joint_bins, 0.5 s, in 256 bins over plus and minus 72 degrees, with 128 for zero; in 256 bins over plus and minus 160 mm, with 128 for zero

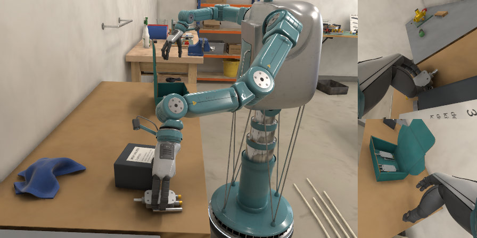R joints 103 71 -100 119 88 -49 3, 457 -251 1028, 0 0 -100, 72 70 0, 83, tips 15 -2 124, 22 96 125, 4 96 125. L joints 42 49 -8 47 7 -71 78, 464 728 876, 13 6 -99, 12 -99 -4, 40, tips 16 -17 124, 22 -70 125, 4 -73 126. Torso joints 332. Base. Camera 415 1293 1331, 0 -92 -40, -100 -1 2

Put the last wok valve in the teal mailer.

128 128 128 128 128 128 128 221 128 128 128 128 128 128 128 128 128 129 136 127 143 135 112 125 60 128 128 128 127 129 128 128 127 128 127 128 128 128
